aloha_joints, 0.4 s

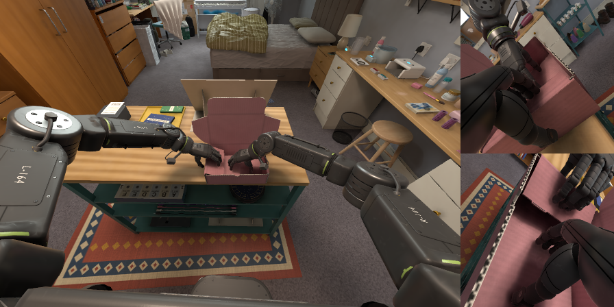R joints 64 24 -84 71 91 -49 -41, 547 -23 816, 0 -3 -100, 19 98 -3, 74, tips 13 -4 104, 18 82 106, 3 83 105, -10 82 102, -23 82 89. L joints 92 34 -131 76 -6 37 76, 535 106 856, 2 -22 -98, -6 97 -22, 57, tips 12 -7 104, 17 -76 105, 3 -77 105, -11 -74 102, -23 -75 92. Torso joints 734. Base. Camera 127 2 1402, 65 3 -76, 5 -100 0
[1.597, 0.585, -2.287, 1.334, -0.100, 0.642, 1.332, 0.70, 0.012, -0.007, 0.104, 0.017, -0.076, 0.105, 0.003, -0.077, 0.105, -0.011, -0.074, 0.102, -0.023, -0.075, 0.092, 1.110, 0.416, -1.466, 1.247, 1.582, -0.850, -0.715, 0.92, 0.013, -0.004, 0.104, 0.018, 0.082, 0.106, 0.003, 0.083, 0.105, -0.010, 0.082, 0.102, -0.023, 0.082, 0.089, 0.734, 0.000, 0.000, 0.000]

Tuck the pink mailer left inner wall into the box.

[1.595, 0.524, -2.315, 1.276, -0.222, 0.650, 1.434, 0.64, 0.012, -0.014, 0.104, 0.017, -0.078, 0.105, 0.003, -0.078, 0.105, -0.011, -0.074, 0.102, -0.023, -0.067, 0.092, 1.109, 0.386, -1.481, 1.201, 1.577, -0.867, -0.719, 0.99, 0.013, -0.003, 0.105, 0.018, 0.082, 0.106, 0.002, 0.094, 0.106, -0.010, 0.082, 0.102, -0.023, 0.083, 0.089, 0.734, 0.000, 0.000, 0.000]
